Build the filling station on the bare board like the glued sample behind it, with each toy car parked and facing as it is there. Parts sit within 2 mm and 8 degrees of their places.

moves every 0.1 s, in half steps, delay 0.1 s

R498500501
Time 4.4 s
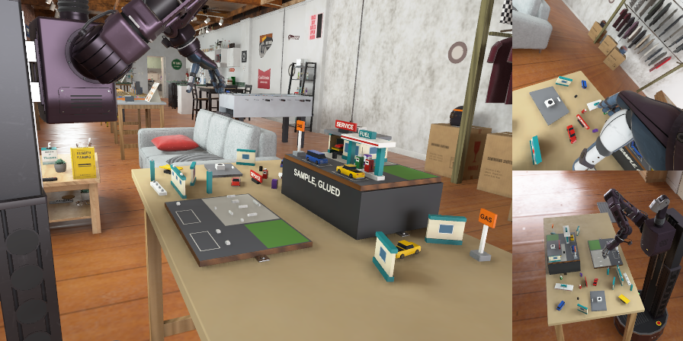C514 R462510533500600500581500558081t513490603i518589604m503590605r489590602l476588586e477440466

Rm500499500
Ri498500500m500484499r500491501l500498501
Ri496500500m500463488r500464495l502480506
Ri496500500m501453468r502446473l505455497
Ri497500500m502464463r502457456l506448473
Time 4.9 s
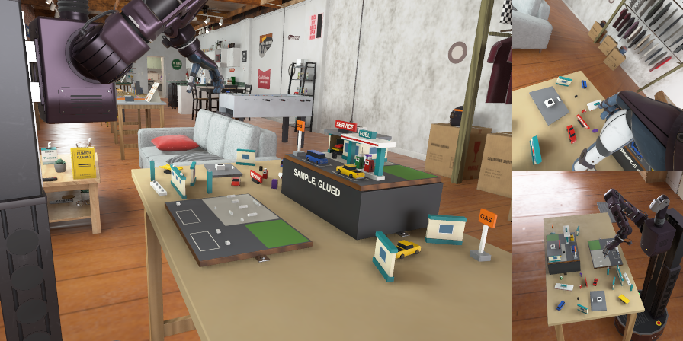C514 R462510533500600500581500558073t513490603i515589604m503562599r489566601l477576591e477440466

Rm501484473r502480463l503468461
Rl502489470
Rm500499495l500500486
Rm500500496r500500495l501500495
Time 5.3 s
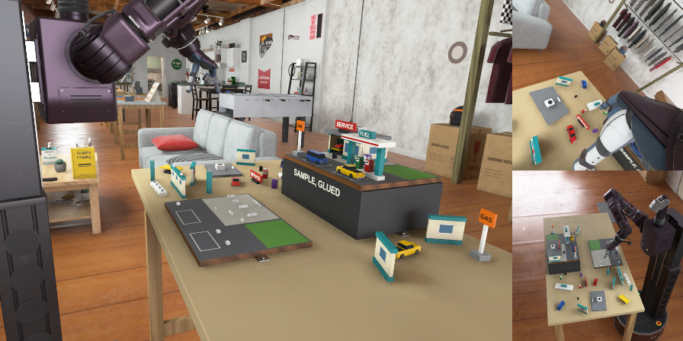C514 R462510533500600500581500558061t513489603i513589604m505537566r491533560l482532554e477440466

R497504502r500501497l500501497
R497518502r500501497e498518501
R497532502r500500499e500532500
R498534501e499538498
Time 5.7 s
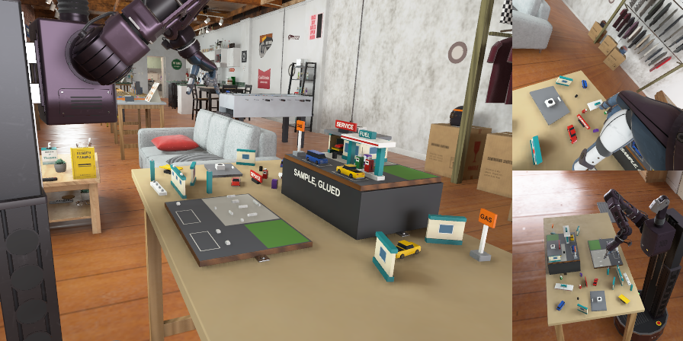C514 R462513533500600500581500558061t513489603i513589604m505537563r491534556l482533550e477441467

R498522501e499524498
hold
hold
hold
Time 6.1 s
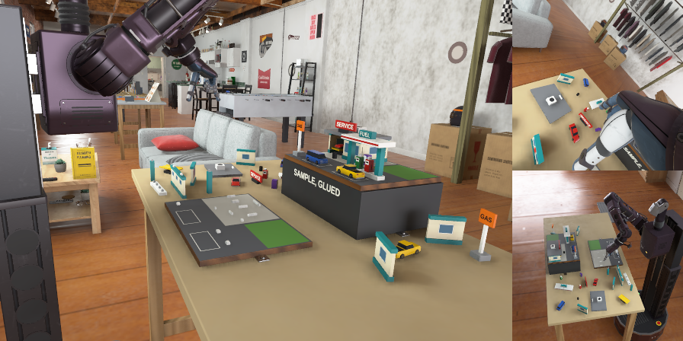C514 R462517533500600500581500558061t513489603i513589604m505537563r492534556l482533550e477447466

R498500501
hold
R493500504t500506501i500494501
R477500520t500512501i500489501e473480525
R456500539500498500500t500514501i500485501e454472549
R435500560500494500500t500512500i500488500e447478569
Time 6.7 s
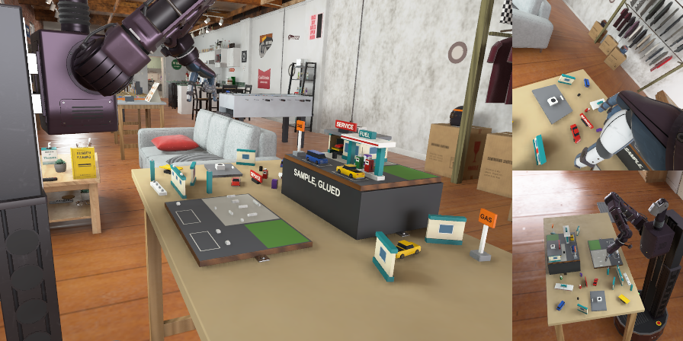C514 R460517535499600501581500559048t513498605i513580605m505537563r492534556l482533550e476445468

R420500573500488500500t500506501i500493501
R411506583500484500500t501521498i501479498m501500498r500500498l501500498
R408518585500480500500t500510500i500492500m500500499r500500499l501500500e458532595
R414546579500480500500t501522496i501481496m500500498r500500498l500500499e485572603
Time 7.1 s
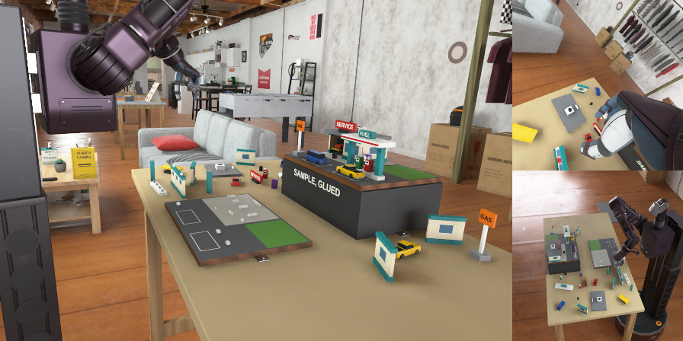C514 R445517549500600500576500565022t513514605i513562605m505537562r492534555l482533549e466443483

R424576569500478500500t499491500i499511500m500500501r500500501l500500501e507606602
R445604552500480500500e519628590
R461618536502480499500e523636572
R473626522503480501500e530654552
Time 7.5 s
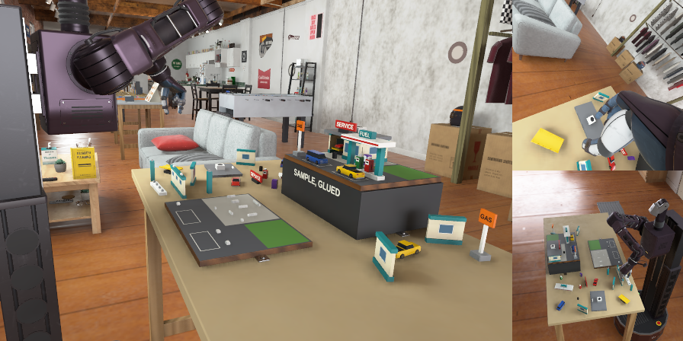C514 R432532561500600499567501574028t512512604i513568605m505537562r492534555l482533550e465460502

R481628515503480501500e528652533
R489620509500482500500e520642519
R493604504500484500500e513618506
R496576500502490499500
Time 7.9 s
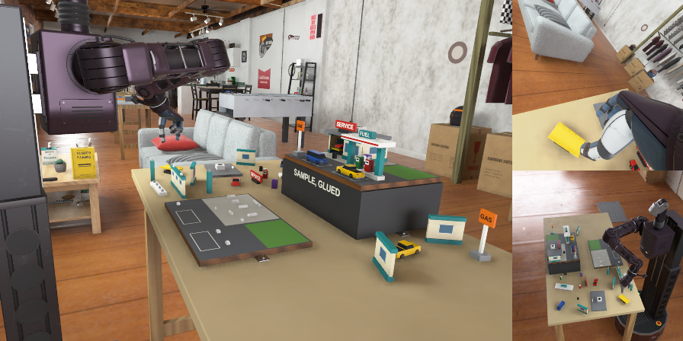C514 R428556564500600499557501582033t512508604i512570605m505537562r492534555l482533550e469489510

R497556499e503558498
R497530499
R497518499
hold
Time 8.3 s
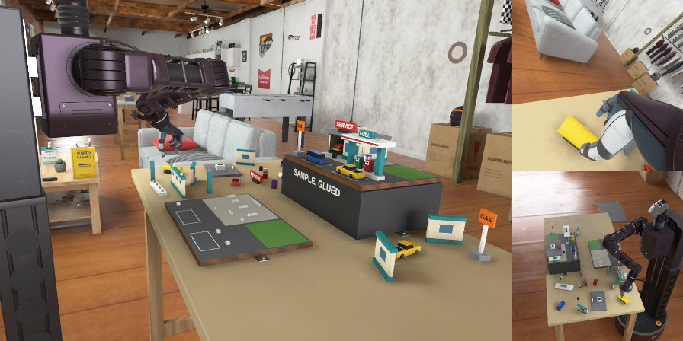C514 R428566565500600500554500584033t512508604i512570605m505537562r492534555l482533550e470501510

hold
hold
R502524499e502526496
R502546499500498500500e504554491
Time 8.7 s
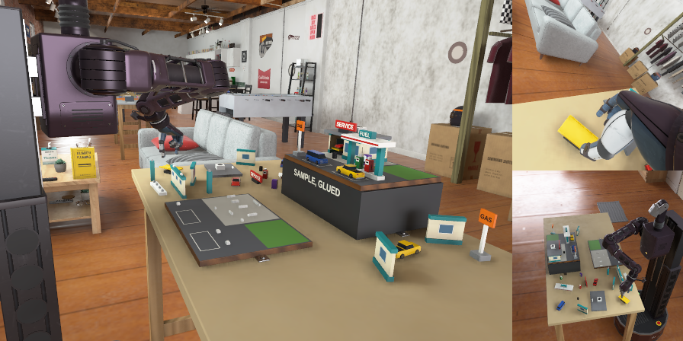C514 R428566565500600500554500584033t512508604i512570605m505537562r492534555l482533550e470502510

R501556497e503562489
R499546498501500502500e500552491
R499534498
R499522498
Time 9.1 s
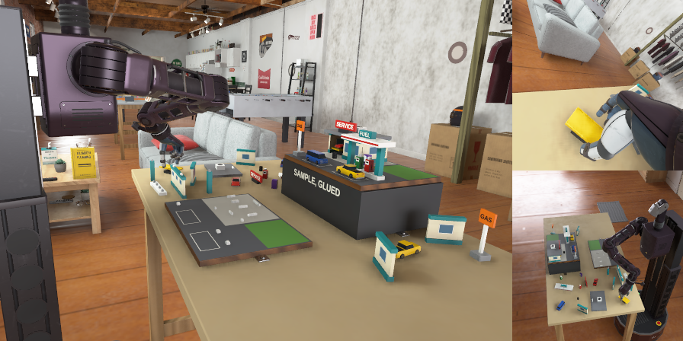C514 R428576564500600500554500584033t512508604i512570605m505537562r492534555l482533550e470512508

R497512499
R497506499
R498502501
hold
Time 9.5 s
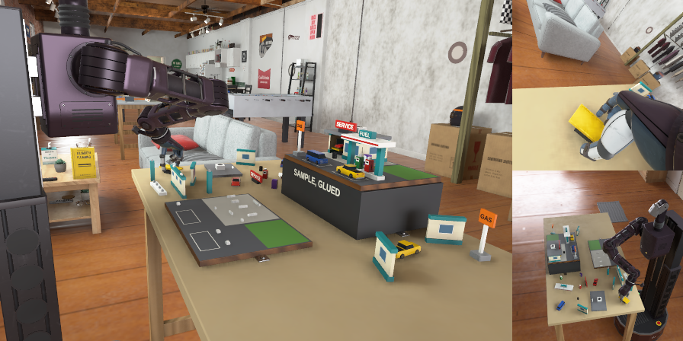C514 R428579564500600500554500584033t512508604i512570605m505537562r492534555l482533550e470514508

hold
hold
Rt500506500i500494500
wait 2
Rt500504500i500495500
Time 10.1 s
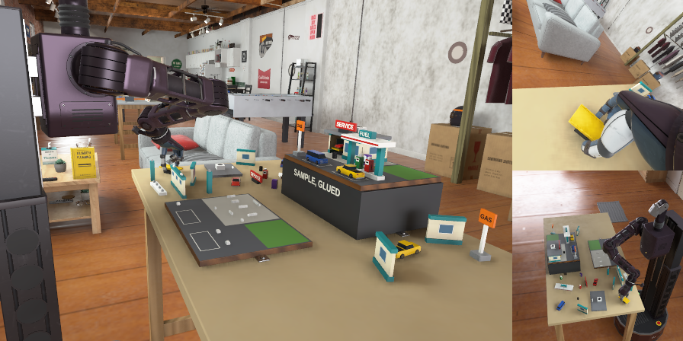C514 R428579564500600500554500584026t512513604i512565605m505537562r492534555l482533550e470515508

Rt500504500
Ri500496500
Rt500504500i500496500
hold
Rt501510498i501490498m500500498r500500498l500500498
Rt501517496i502484496m500500497
R499490498i502483496r500500497l501500498
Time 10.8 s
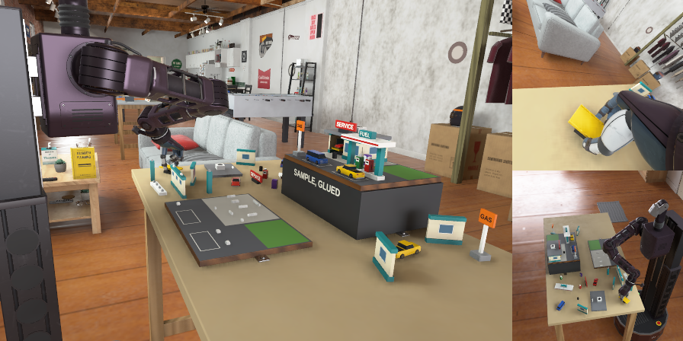C514 R428579564500600500554500584020t512516605i512561605m505537562r492534555l482533549e470515508

R499472498t501518496i502482496m500500497l501500498e504476502
R501448495500498500500r500500498e510452501
R506428490500496500500i503482495m500500497r500500498l500500498e517432497
R519418473499490498500r500500498l500500498
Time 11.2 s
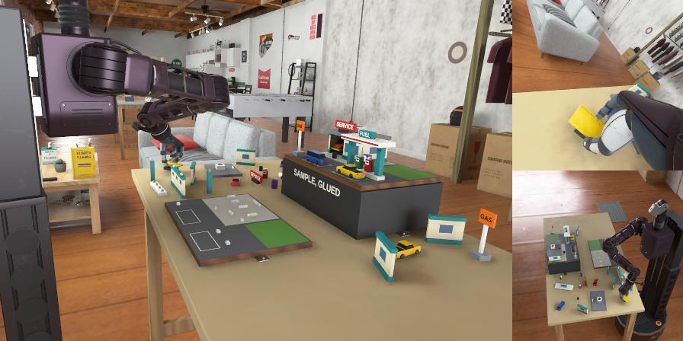C514 R428574564500600500554500584019t512517604i512560605m505537558r492534552l483533547e471510508

R538416449499480498500
R555426427500472500500m500500498r500500498l500501498e574414419
R569444410498466501500e583420391
R574464400498464501500e582442368
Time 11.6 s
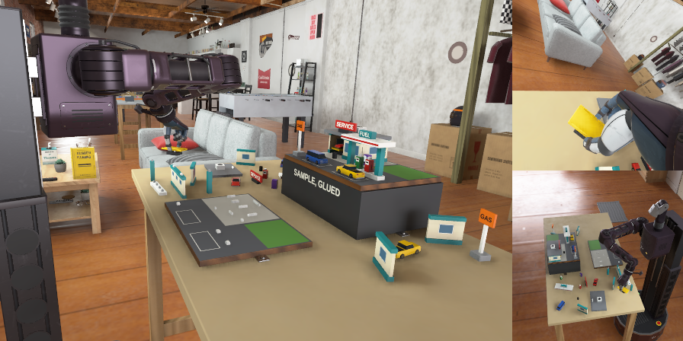C514 R435558556500600500544499590019t512517604i513560605m505537556r492533550l482533545e481496500

R578482394498462501500t502519495m500501498r500501499l500501499e575468349
R579492393500462500500e565478332
R579498393498462501500e545480325
R577500396498462501500e525480322
